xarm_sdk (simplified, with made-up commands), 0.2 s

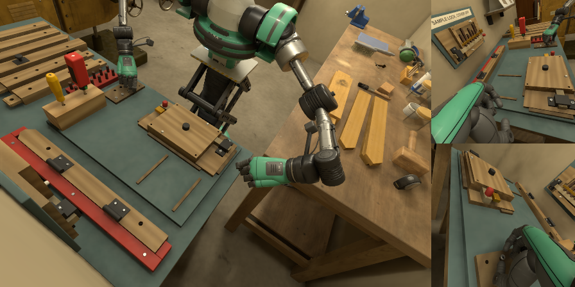R 362 -214 831, 6 9 -99, 64 76 10, 10, tips 18 29 106, 18 65 108, 6 43 74, -10 41 66, -21 39 59. L 504 403 989, -28 -23 -93, -57 82 -3, 12, tips 18 -28 107, 18 -66 108, 7 -44 74, -10 -40 66, -21 -39 59. Base. Camera 907 410 1515, -61 -20 -77, -54 82 21
right.set_servo_cartesian([361.9, -213.7, 830.6, 174.0, -0.5, 140.3])
right.set_gripper_position(87)
right.move_thumb(17.8, 29.2, 106.1)
right.move_index(17.9, 64.9, 107.9)
right.move_middle(6.4, 43.2, 73.9)
right.move_ring(-9.9, 40.6, 66.3)
right.move_little(-21.2, 39.0, 59.5)
left.set_servo_cartesian([503.7, 402.8, 989.3, -178.1, -21.1, -145.7])
left.set_gripper_position(103)
left.move_thumb(17.7, -28.2, 106.6)
left.move_index(17.6, -66.1, 107.6)
left.move_middle(6.6, -43.6, 74.2)
left.move_ring(-10.2, -40.1, 65.7)
left.move_little(-21.2, -39.4, 59.1)
base.move(0.0, 0.0, 0.0)

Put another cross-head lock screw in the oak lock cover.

right.set_servo_cartesian([362.1, -213.6, 824.3, 174.0, -0.4, 140.3])
right.move_thumb(17.8, 29.0, 106.1)
right.move_index(17.9, 64.9, 107.8)
right.move_middle(6.4, 43.2, 73.8)
right.move_ring(-9.9, 40.7, 65.8)
right.move_little(-21.0, 38.9, 59.5)
left.set_servo_cartesian([503.8, 402.7, 989.3, -178.1, -21.1, -145.7])
left.set_gripper_position(107)
left.move_thumb(17.7, -28.0, 107.2)
left.move_index(17.6, -65.4, 108.4)
left.move_middle(6.6, -43.7, 74.0)
left.move_ring(-10.2, -40.0, 65.6)
left.move_little(-21.6, -39.4, 58.4)
base.move(0.0, 0.1, 0.0)
